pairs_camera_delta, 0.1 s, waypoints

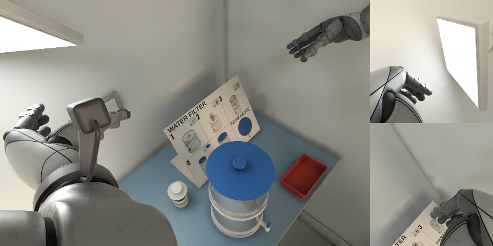R 302 -192 607, -75 50 42, 19 -44 88, 104, tips 9 -10 133, 25 112 135, 7 113 135, -11 113 131. L -150 -14 323, 5 -46 89, 100 -4 -8, 104, tips 9 10 133, 25 -112 135, 6 -113 135, -11 -113 131. Base. Camera 889, -14 -66 -74

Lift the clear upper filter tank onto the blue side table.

R: position x=+1 y=+0 z=+1 rotation rx=+0.0 ry=+0.1 rz=+0.0 | L: position x=+0 y=+0 z=-1 | base forward=-43 left=+71 turn_left=-2.8
